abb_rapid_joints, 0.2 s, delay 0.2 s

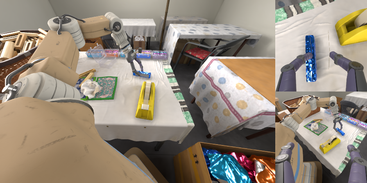R joints 124 30 -53 110 -59 32 -146, 282 16 386, -3 86 -51, 100 -2 -8, 126, tips 0 -74 146, 0 74 147. L joints 122 64 -115 76 -68 35 135, 473 427 59, 25 -47 -85, -89 -46 0, 41, tips 0 28 146, 0 -29 146. Torso joints 301. Camera 104 60 419, 47 50 -73, 73 -69 0
T_ROB_R: MoveAbsJ [123.6,29.8,-52.9,110.2,-59.1,32.2,-146.2], vmax, fine, tool0;
T_ROB_R: g_MoveTo 126.1;
T_ROB_R: Set_thumb [0.0,-74.4,146.1];
T_ROB_R: Set_index [0.0,73.6,146.7];
T_ROB_L: MoveAbsJ [122.0,64.3,-115.3,75.5,-68.0,35.4,135.3], vmax, fine, tool0;
T_ROB_L: g_MoveTo 40.6;
T_ROB_L: Set_thumb [0.0,28.3,146.0];
T_ROB_L: Set_index [0.0,-28.9,146.2];
Set_torso [301.2];

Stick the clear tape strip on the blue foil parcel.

T_ROB_R: MoveAbsJ [123.7,29.8,-52.9,110.1,-59.1,32.2,-146.2], vmax, fine, tool0;
T_ROB_L: MoveAbsJ [130.3,63.2,-119.7,80.8,-69.7,31.3,133.5], vmax, fine, tool0;
T_ROB_L: g_MoveTo 29.6;
T_ROB_L: Set_thumb [0.0,23.8,145.0];
T_ROB_L: Set_index [0.0,-20.4,144.8];
